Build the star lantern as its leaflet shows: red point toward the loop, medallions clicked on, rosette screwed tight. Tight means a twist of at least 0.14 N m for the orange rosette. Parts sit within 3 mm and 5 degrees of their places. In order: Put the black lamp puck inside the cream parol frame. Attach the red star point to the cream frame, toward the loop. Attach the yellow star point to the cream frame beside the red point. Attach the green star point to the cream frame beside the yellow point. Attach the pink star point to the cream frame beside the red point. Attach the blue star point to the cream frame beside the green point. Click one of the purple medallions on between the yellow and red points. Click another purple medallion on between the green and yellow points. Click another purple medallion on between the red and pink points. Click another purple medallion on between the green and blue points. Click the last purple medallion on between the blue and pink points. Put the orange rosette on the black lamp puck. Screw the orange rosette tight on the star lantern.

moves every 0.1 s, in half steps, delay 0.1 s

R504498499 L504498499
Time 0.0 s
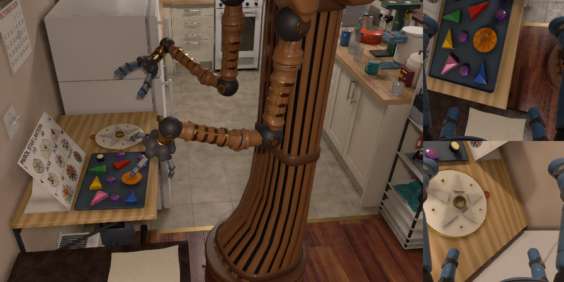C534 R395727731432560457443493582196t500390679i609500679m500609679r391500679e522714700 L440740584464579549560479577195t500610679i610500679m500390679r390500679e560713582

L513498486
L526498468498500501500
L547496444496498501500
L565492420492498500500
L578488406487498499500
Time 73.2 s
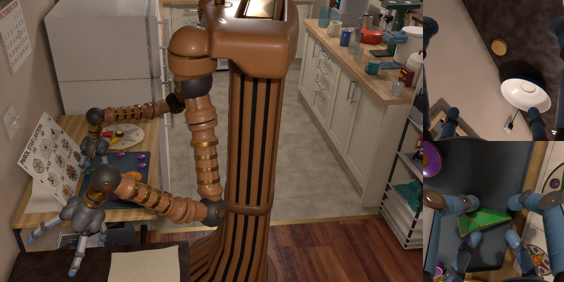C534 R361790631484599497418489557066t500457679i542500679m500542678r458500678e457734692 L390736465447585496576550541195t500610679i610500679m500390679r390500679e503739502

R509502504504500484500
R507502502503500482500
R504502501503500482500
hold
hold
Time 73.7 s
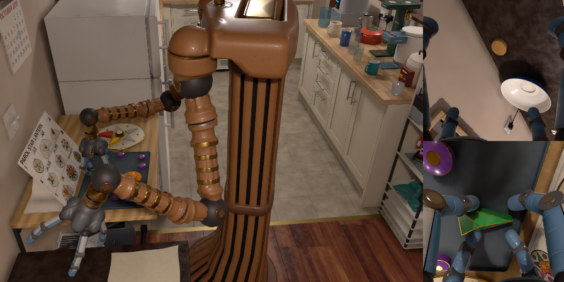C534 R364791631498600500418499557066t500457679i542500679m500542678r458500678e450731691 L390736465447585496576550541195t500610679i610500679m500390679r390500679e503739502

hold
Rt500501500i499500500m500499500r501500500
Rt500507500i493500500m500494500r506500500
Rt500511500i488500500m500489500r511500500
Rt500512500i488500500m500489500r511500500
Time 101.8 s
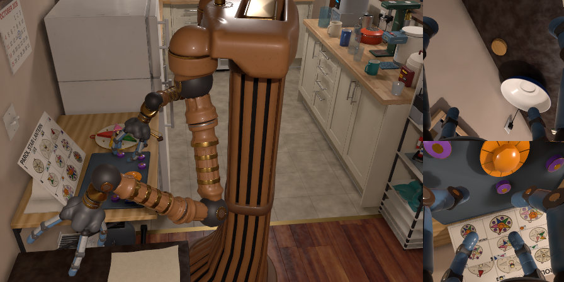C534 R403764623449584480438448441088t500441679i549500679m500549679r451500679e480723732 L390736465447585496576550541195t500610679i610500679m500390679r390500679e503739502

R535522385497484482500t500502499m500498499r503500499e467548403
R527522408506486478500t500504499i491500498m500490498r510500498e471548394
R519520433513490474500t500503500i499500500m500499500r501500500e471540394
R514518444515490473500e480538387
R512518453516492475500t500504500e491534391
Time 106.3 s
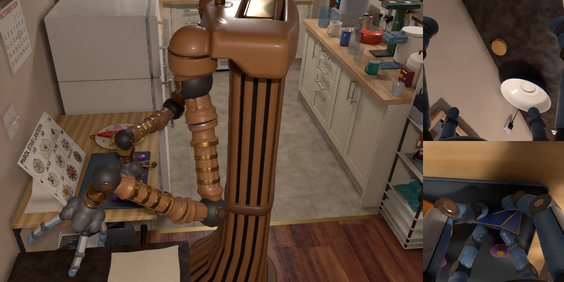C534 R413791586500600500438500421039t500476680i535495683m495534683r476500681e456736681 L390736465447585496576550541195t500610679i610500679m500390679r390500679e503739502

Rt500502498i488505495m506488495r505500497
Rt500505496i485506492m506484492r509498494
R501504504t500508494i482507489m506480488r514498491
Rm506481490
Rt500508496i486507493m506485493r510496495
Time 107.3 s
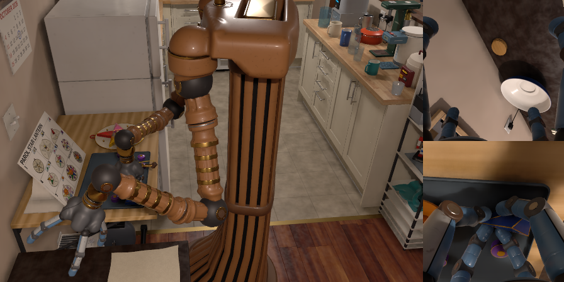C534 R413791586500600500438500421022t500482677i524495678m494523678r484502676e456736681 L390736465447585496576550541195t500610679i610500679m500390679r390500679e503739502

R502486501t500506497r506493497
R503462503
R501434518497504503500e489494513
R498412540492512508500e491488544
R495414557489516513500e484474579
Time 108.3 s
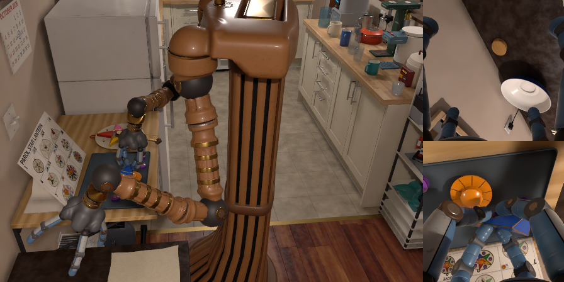C534 R410765607478597487428475435021t500482677i524495678m494523678r484501676e452725709 L390736465447585496577550541195t500610679i610500679m500390679r390500679e503739502

R492470608493518519500e557460609
R490474621496520516500e574462604
R487478628499522513500i492505497m506494498
R484482631504524507500
R482488631507524502500
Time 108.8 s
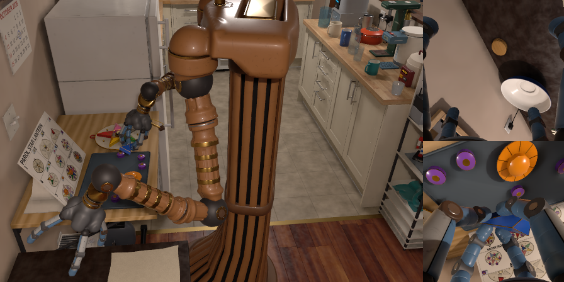C534 R406758642460591491421461452021t500482677i524495679m495523678r484501676e472710744 L390736465447585496576550541195t500610679i610500679m500390679r390500679e503739502

R480494630506522500500
R481498629506522500500
R482502631509524502500
R483508629506524500500t499507496i492504496
R483512629506524500500e561466533
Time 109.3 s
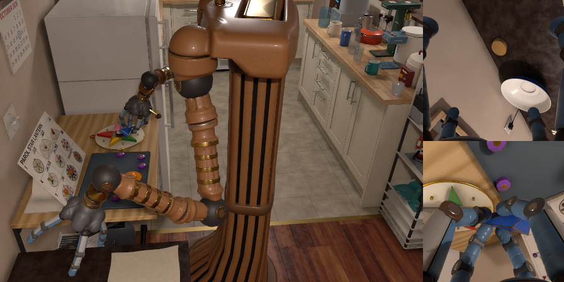C534 R401758674459591504414463466021t500482677i524495679m495523678r484501676e488701756 L390736465447585496576550541195t500610679i610500679m500390679r390500679e503739502

R481518629505524496500e549468528
R479524626501526489500e534474520
R477532622494528479500e514478515
R476540618488528472500
R479550605484528465500t499507496m505495498
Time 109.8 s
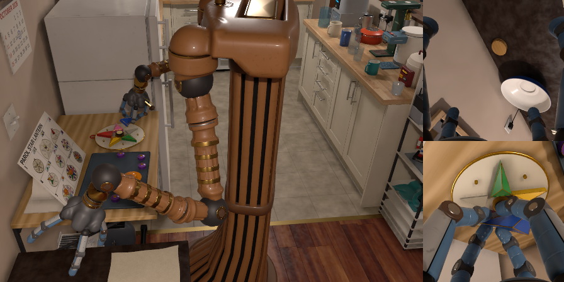C534 R396765709472595511404473489021t500483676i524494678m495523678r484501676e500693762 L390736465447585496576550541195t500610679i610500679m500390679r390500679e503739502

R482560586481528462500
R488560553483524469500
R495554526491516482500
R500536508498508492500
R504514501
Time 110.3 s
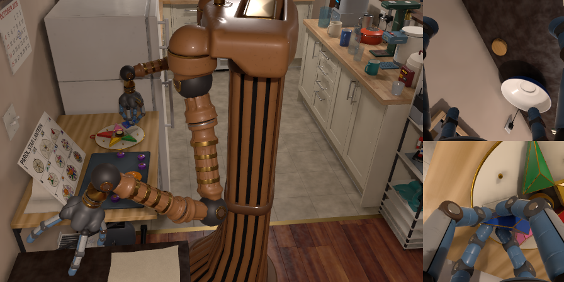C534 R393781726500600500401500511021t500483676i524494678m495523678r484501676e491695760 L389736465447585496577550541195t500610679i610500679m500390679r390500679e503739502

hold
R501498498t499507497i493503497m504495498r508493496
hold
hold
hold
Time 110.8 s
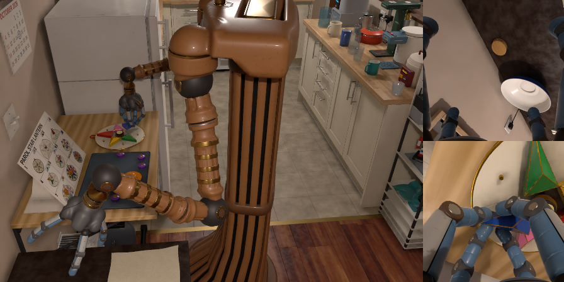C534 R393782726500600500401500512021t500483677i523494678m495523679r484501676e491696760 L390736465447585496576550541195t500610679i610500679m500390679r390500679e503739502

R501498498
R501498498
hold
hold
R507502504498502499500
R513508509497502497500
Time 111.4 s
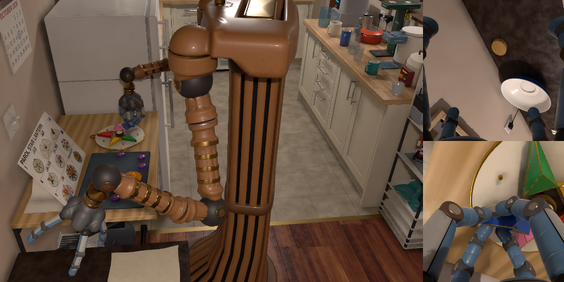C534 R393782726500600500401500512021t500483677i523494678m495523679r484501677e491696760 L390736465447585496576550541195t500610679i610500679m500390679r390500679e503739502

R510514508
R505518503e494500500
R502522499
R502522499i494503498m503495498
R504518499
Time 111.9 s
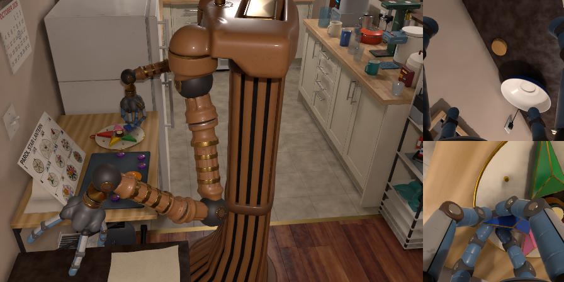C534 R395786727502600499401502513021t500483677i523494678m495523679r484501677e491697759 L390736465447585496576550541195t500610679i610500679m500390679r390500679e503739502

R502514499
R502510499
R502508499
R502504499
R502502499
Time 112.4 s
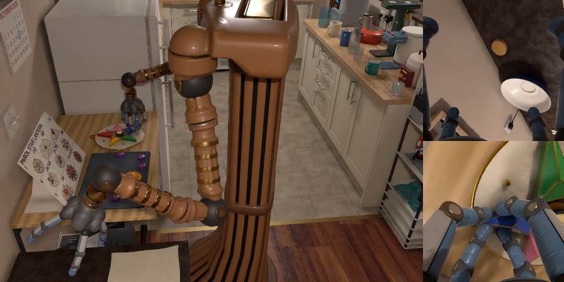C534 R395791727502600499401502512021t500483677i523494679m495523679r484501677e491698758 L390736465447585496576550541195t500610679i610500679m500390679r390500679e503739502

R502502499
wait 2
R502500499t500503498i497502499m501498499r504497498
Rt500499500i499500500m500499500r501500500
R502498499i501500500m500501500r499500500
Rt500499500i502500500m500502500r498500500
Rt500498500i503501500m501503500r497499500
Rt500497500i503501500m501504500r497499500
Rt500489501i509503500m503510500r489499501
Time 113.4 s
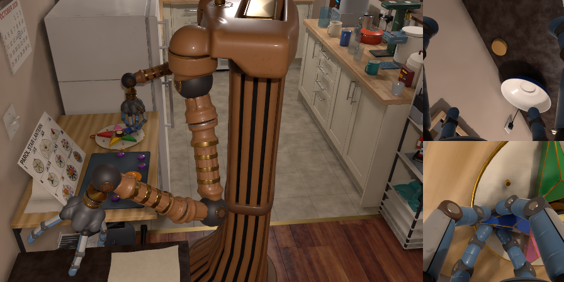C534 R395791727501600499401501512026t500480677i526493679m494525678r481502677e491699758 L390736465447585496576550541195t500610679i610500679m500390679r390500679e503739502

Rt500484501i513504500m504515500r483499501
Rt500481501i517505500m504517500r479499501
R502496499i511504501m503511501
R501476498t500492500i506502500r490500501
R502454491502498501500r496500501
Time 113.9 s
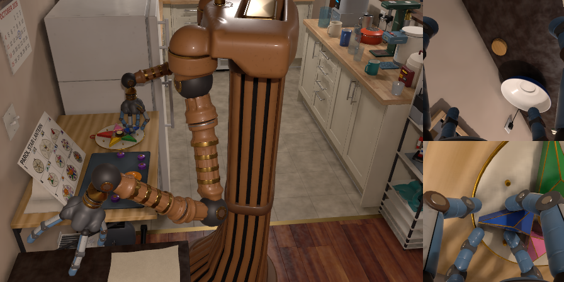C534 R395791727501600499401502512062t500460678i541499679m499542678r462500678e491699758 L390736465447585496576550541195t500610679i610500679m500390679r390500679e503739502

R502436470508494512500
R504432445514488527500i500501500
R507440426520484542500e545500504
R504452410520482551500
R503462396516480550500
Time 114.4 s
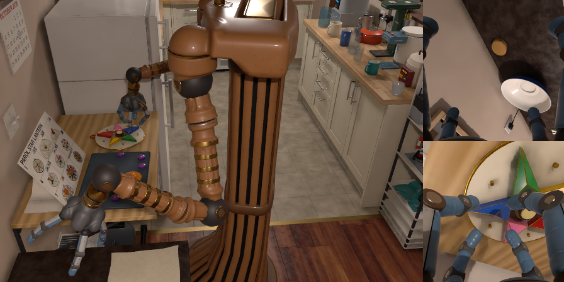C534 R394775717482598509402482504067t500457678i542500679m499543679r457500679e498696760 L390736465447585496576550541195t500610679i610500679m500390679r390500679e503739502

R499470388512480544500
R494478381506480536500
R493482377499480525500
R493486375495480514500e459534470
R493490375493478506500e440530469
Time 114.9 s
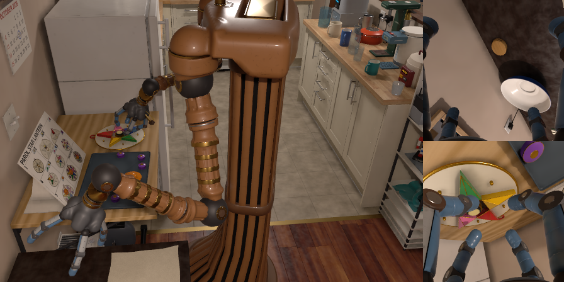C534 R392767686446584510416448484067t500457678i542500679m500543679r457500679e502706753 L390736465447585496576550541195t500610679i610500679m500390679r390500679e503739502

R492496374492478502500
R491498376492478502500
R491502376494478500500
R491508378495478497500
R490512387497478490500
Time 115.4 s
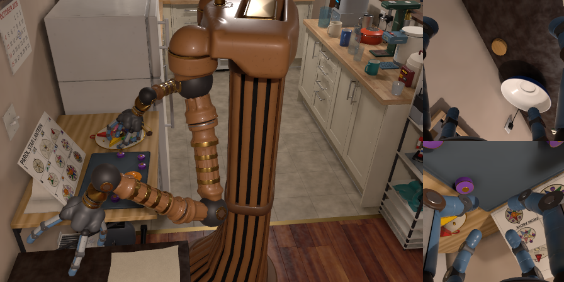C534 R388766651444583494422445470067t500457678i542500679m500543679r457500679e485716742 L390736465447585496577550541195t500610679i610500679m500390679r390500679e503739502

R489512397500480484500
R489514414504482476500e423526424
R492516434509486471500e428522420
R493516444511488470500
R493516450511486470500
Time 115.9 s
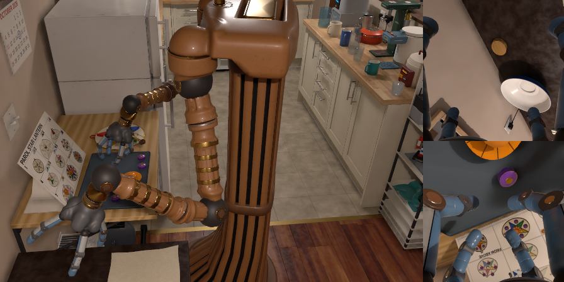C534 R385771625462592488419461456067t500457678i542500679m500543679r457500679e463724722 L390736465447585496577550541195t500610679i610500679m500390679r390500679e503739502

R492520457514486467500
R492524463515486465500
R494528471514488467500
R497532480510490476500
R500524492505492488500
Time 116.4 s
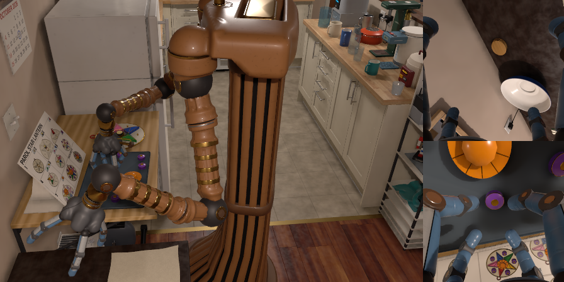C534 R384778613494600498419494442067t500457678i542500679m500543679r457500679e441720704 L390736465447585496576550541195t500610679i610500679m500390679r390500679e503739502

R502510499
hold
hold
hold
hold
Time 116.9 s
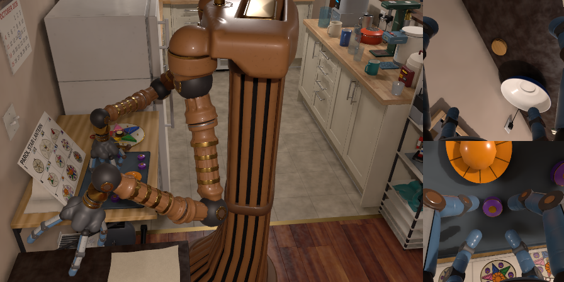C534 R384781612500600500421500439067t500457678i542500679m500543679r457500679e439719701 L390736465447585496576550541195t500610679i610500679m500390679r390500679e503739502

hold
R503500503
hold
hold
hold
